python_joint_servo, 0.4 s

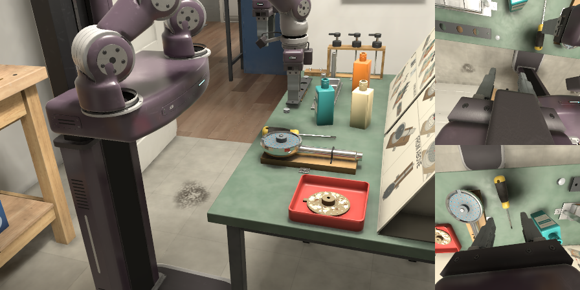R joints -53 51 -1 81 0 48 44, 359 210 139, 0 1 -100, -15 99 1, 55. L joints 37 -3 7 137 0 40 -39, 249 330 246, 0 -1 -100, -3 -100 1, 50. Torso joints 740. Base. Camera 618 -927 577, -36 82 -45, 93 37 -7
right.servo_j([-0.925, 0.898, -0.016, 1.415, 0.005, 0.833, 0.775])
right.gripper.move(0.055)
left.servo_j([0.644, -0.055, 0.128, 2.383, 0.005, 0.690, -0.682])
left.gripper.move(0.050)
torso.move(0.740)
base.move(0.000, 0.000, 0.000)

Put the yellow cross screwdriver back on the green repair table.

right.servo_j([-0.926, 0.877, -0.028, 1.412, 0.005, 0.875, 0.776])
